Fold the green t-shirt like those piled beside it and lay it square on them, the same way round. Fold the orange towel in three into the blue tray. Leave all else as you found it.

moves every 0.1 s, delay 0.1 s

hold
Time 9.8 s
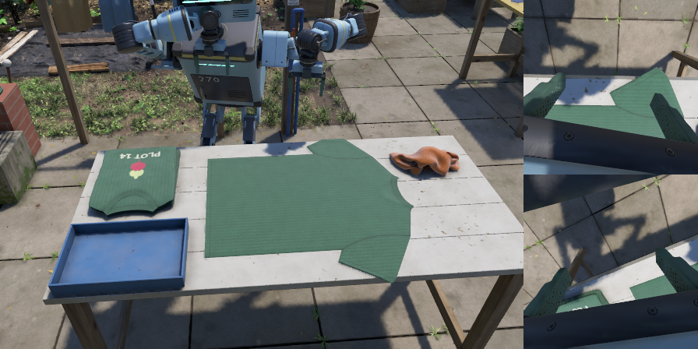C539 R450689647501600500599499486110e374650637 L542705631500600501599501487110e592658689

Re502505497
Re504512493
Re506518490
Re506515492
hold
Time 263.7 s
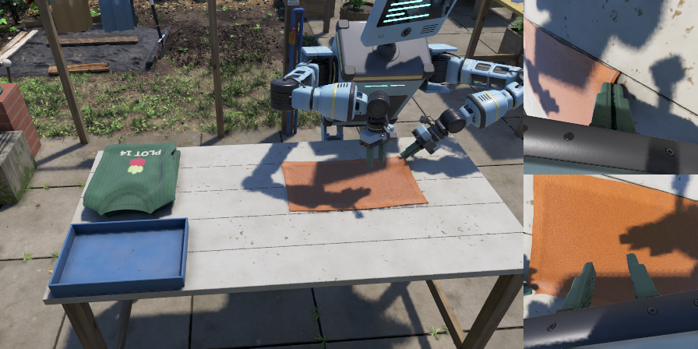C539 R599723543511599491414505449041e517673573 L634747583430571494571571506003e742679605

R533507486502509503500e540500488
R530508487501509503500
R528509489501508503500
R525510491501508502500
R524510491501508502503
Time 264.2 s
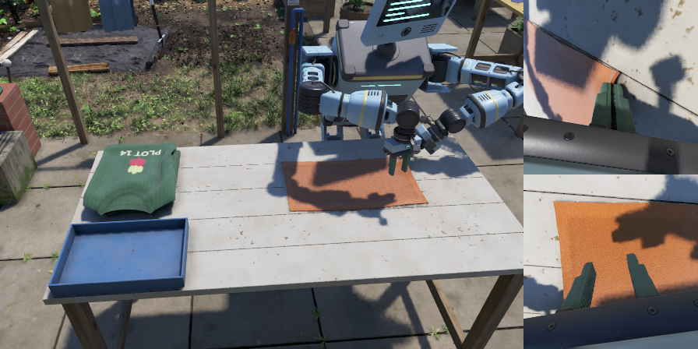C539 R616728536504600494407501465041e540673567 L634747583430571494571571506003e742678605

R522510492501507503500
R521510493501507503500
R519510493501507502500
R517510494501506502500
R516510495501506502500
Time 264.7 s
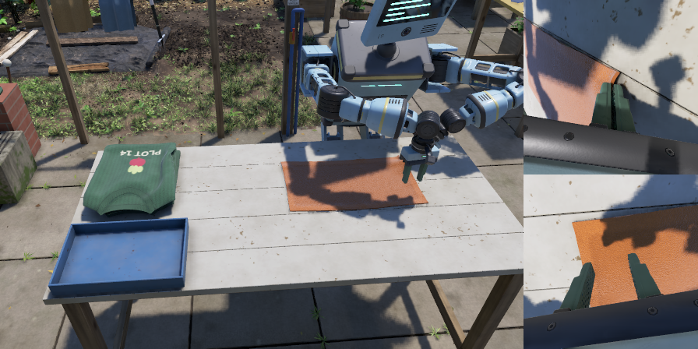C539 R628734531498600497402497478044e557676566 L634747583430571494571571506003e742678605

R515510495501506502500
R514509495500505502500
R513508496500505502500
R511507497501505502500
R509507497501504501500
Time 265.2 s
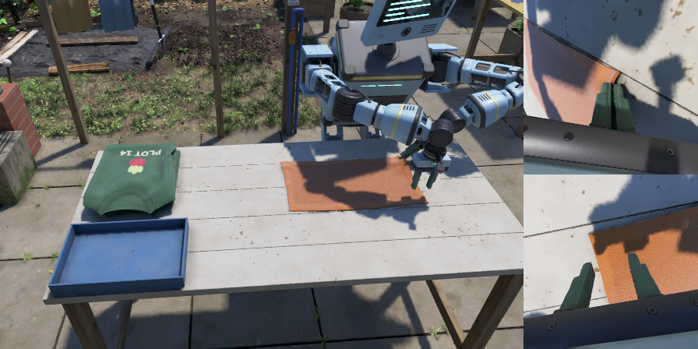C539 R635739529494600499401494489044e571680567 L634747583430571494571571506003e742678605

R506504498
hold
hold
hold
R500502500
R500505500
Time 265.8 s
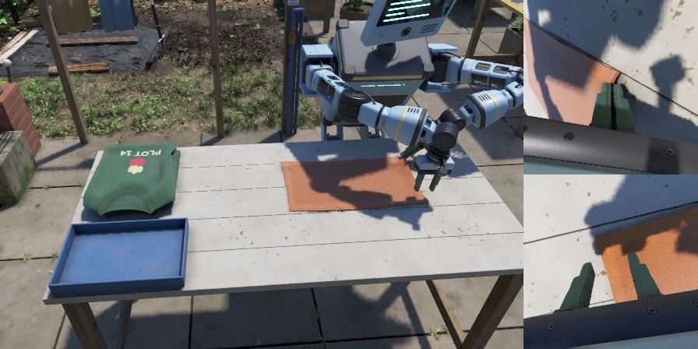C539 R637740528493600499401493491044e575681569 L634747583430571494571571506003e742678605

R500507500
R500507500
R501508500
R501508500
R500508500
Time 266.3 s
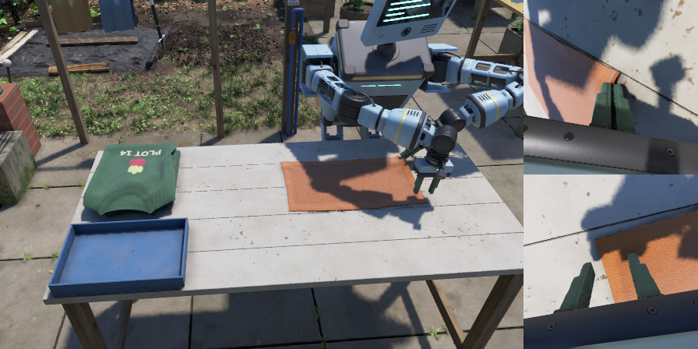C539 R638743528493600499401493491044e575683569 L634747583430571494571571506003e742678605

R500508500
R500508500
R501508500
R500507500
R500505500500500500495
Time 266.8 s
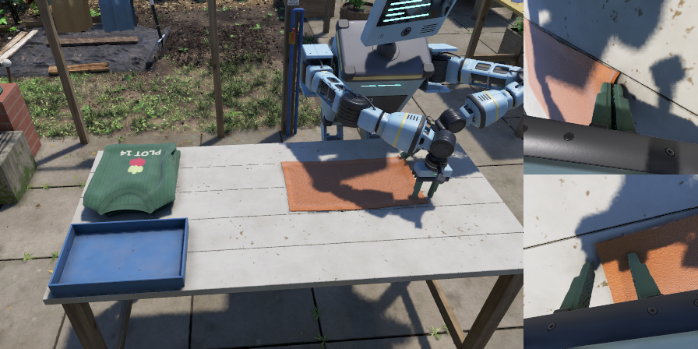C539 R638748528493600499401493491044e576686569 L634747583430571494571571506003e742678605

R499503500
R498501500500500500494
R497501500
R497501500500500500494
R497501500
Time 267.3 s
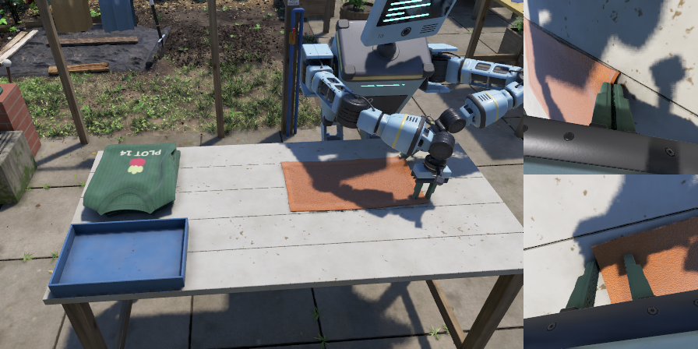C539 R637749528493600499401493491029e575686568 L634747583430571494571571506003e742678605

R498501500500501500496
R497501499
R497501499500500500495
R497501500
R498501500500500500495
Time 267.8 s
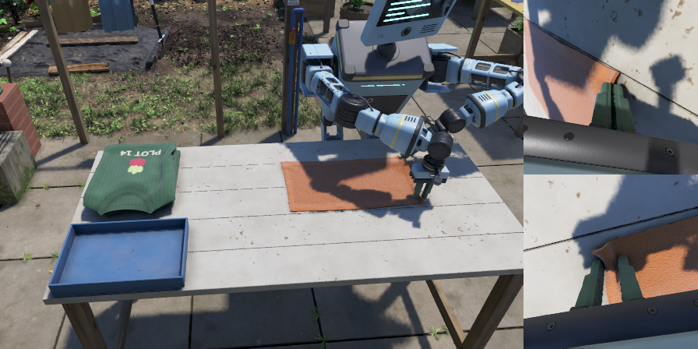C539 R636749528493600499401493492019e573686568 L634747583430571494571571506003e742678605

R497501500
R497502500500500500496
R497502499
R498501499501500500497
R497502500
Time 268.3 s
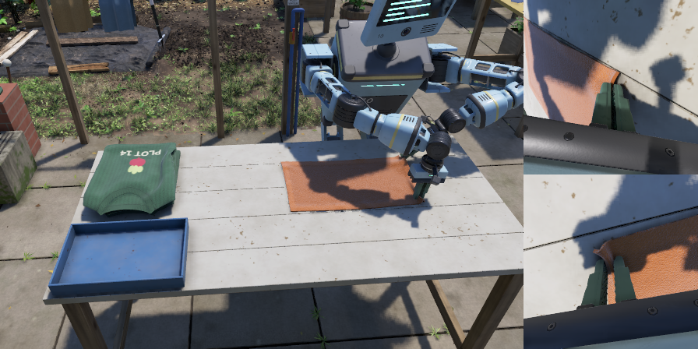C539 R634749528493600499401493492010e572686567 L634747583430571494571571506003e742678605

R497502500
hold
R498501500
hold
hold
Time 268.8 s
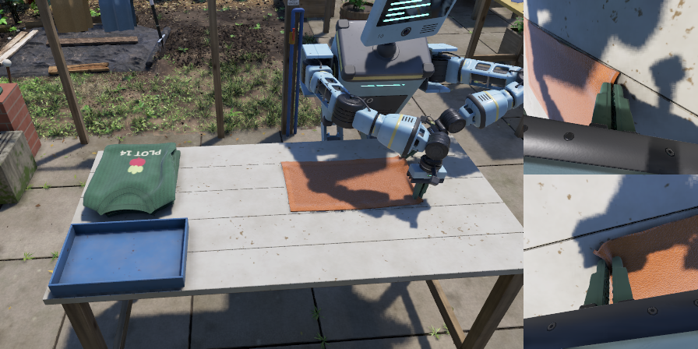C539 R633749528493600500401493492006e571686567 L634747583430571494571571506003e742678605

hold
R499499500 L499497500500500497500
R499496500500500499500 L498494500500500495500
R499494499 L497492500501501493500
R499492499500500499500 L496491500501501491500
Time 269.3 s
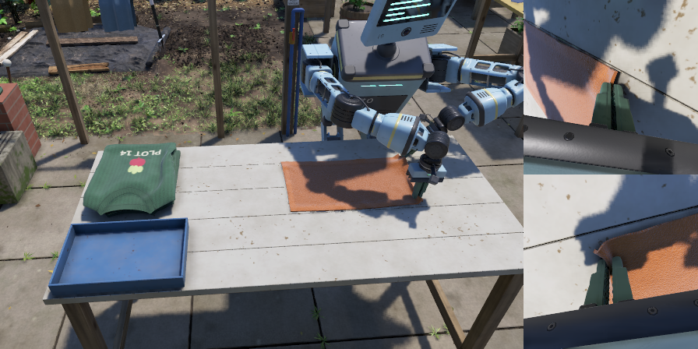C539 R633747528494600500401494492006e570685567 L633744582435575495575566507003e739675603

R498491500 L496491500501500490500
R497491500500500499500 L496490501501500490500
R498490500 L495489500501500489500
R498490500500500498500 L493490500501500488500e475474487
R496491500 L491490500501500488500e470472487
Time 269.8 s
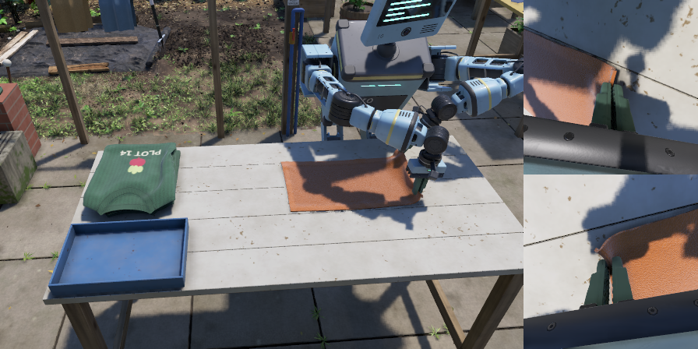C539 R632743528495600500400495492006e568683567 L631739582449586496586551507003e732666598

R495492500500500498500 L490491500501500487500e468474487
R495492499500500498500 L489491499501500486500e465479486
R494493499500500498500 L488492499501500485500e465485485
R494493499500500498500 L487493499502500486500e466492485
R494494499500500497500 L487494499501500487500e465493487
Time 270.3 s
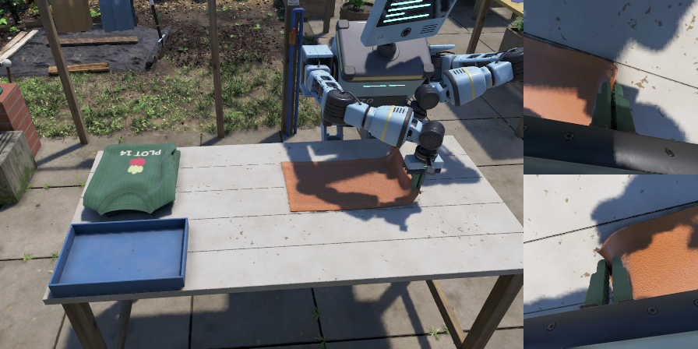C539 R629738528499600500400499492006e563681566 L625734582473596498596527508003e714654590

R495495500 L488494500501500488500e465490491
R495496500501500498500 L488494500501500489500
R495496500 L490495499501500490500
R496497499500500499500 L492497499501500492500
L495499500500500496500
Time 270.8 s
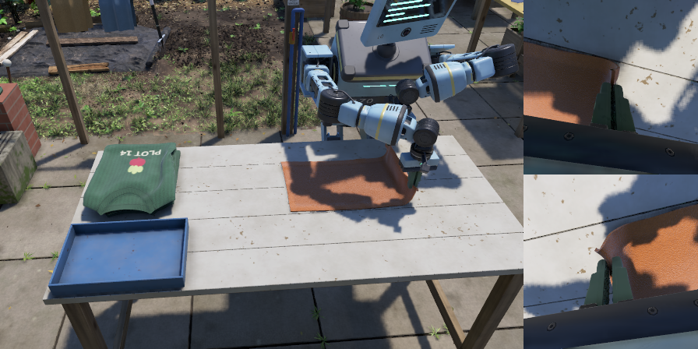C539 R626736527503600500400503492006e558680565 L619731581494600500599506509003e696649585

hold
hold
R500500500
hold
B500497500
B500492500
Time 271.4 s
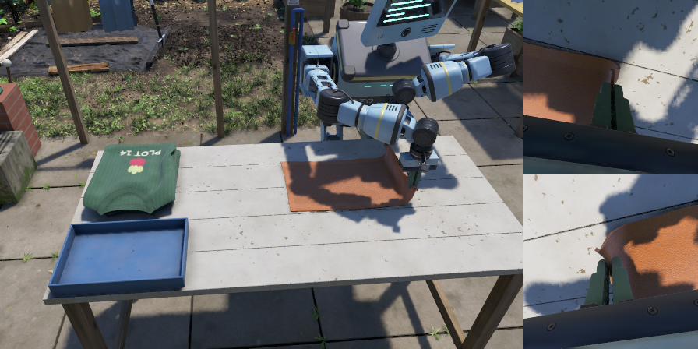C539 R626735527503600500400503492006e557679565 L618731581496600499600504509003e692648585

R499500500 B500487500
B500481500
B501476500
B501473500
B501470500
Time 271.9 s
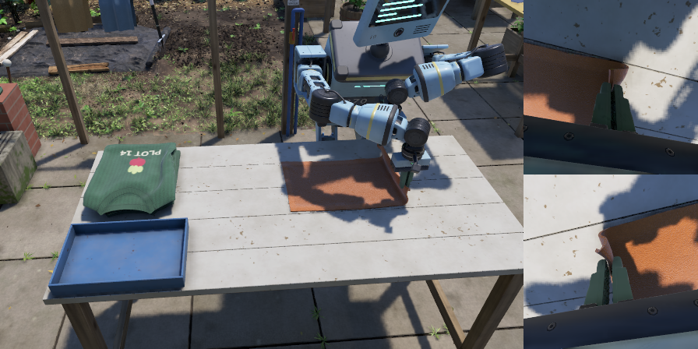C539 R618735527503600500400503492006e549679565 L610731581496600499600504509003e684648584

B501467500
B501466500
B500465500
B500465500
B501466500
